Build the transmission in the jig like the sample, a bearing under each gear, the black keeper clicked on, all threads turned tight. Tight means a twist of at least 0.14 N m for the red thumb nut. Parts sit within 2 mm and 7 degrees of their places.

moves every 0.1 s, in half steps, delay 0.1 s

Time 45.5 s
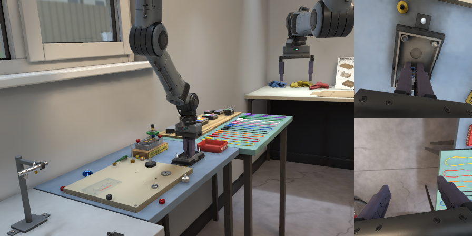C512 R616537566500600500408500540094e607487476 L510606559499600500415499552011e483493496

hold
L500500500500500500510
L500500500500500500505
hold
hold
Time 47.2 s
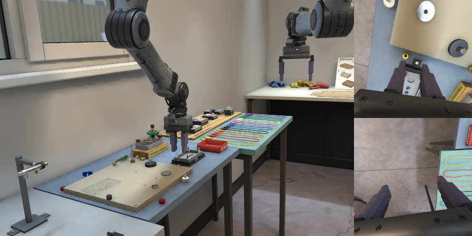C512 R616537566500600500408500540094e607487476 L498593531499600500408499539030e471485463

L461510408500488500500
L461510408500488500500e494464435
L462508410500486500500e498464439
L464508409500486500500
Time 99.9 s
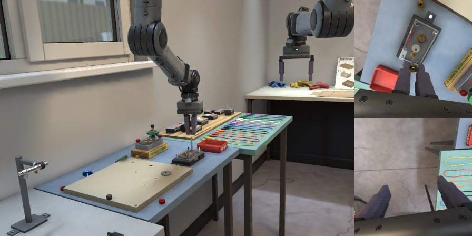C512 R616537566500600500408500540094e607487476 L512585564500600500404500529015e482492488

L500508500
L500508500
L500506500
L500504500
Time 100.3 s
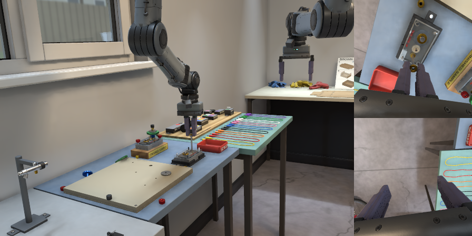C512 R616537566500600500408500540094e607487476 L512587564500600500404500529015e483493489

hold
hold
hold
L500512500
L500524500
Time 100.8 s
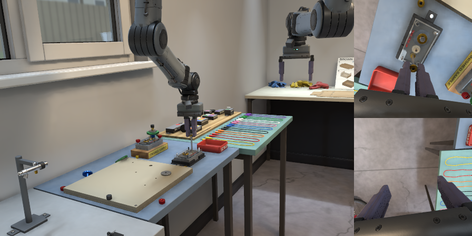C512 R616537566500600500408500540094e607487476 L512587564500600500404500529015e483493489

L500532500
L500536500
L500538500
L500538500
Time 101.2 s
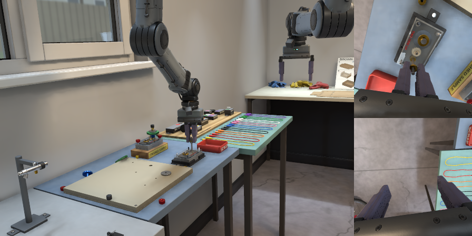C512 R616537566500600500408500540094e607487476 L512595564499600500404500529015e484493493

L501530502
L500520500
L500510500
L500506500
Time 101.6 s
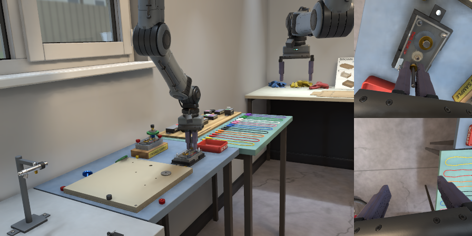C512 R616537566500600500408500540094e607487476 L512601564499600500404500529015e485493497

L500504500
hold
hold
L500500500500500500510
L500500500500500500507
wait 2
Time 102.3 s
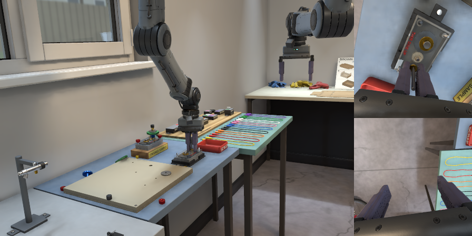C512 R616537566500600500408500540094e607487476 L513602564500600500404500529015e485493497

hold
hold
L498490496
L498474490
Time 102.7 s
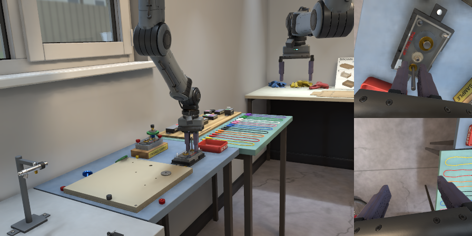C512 R616537566500600500408500540094e607487476 L512601564500600500404500529022e485493496

L492466473500504500500
L484466448500510500500
L478472424500514500500
L476480410500518500500
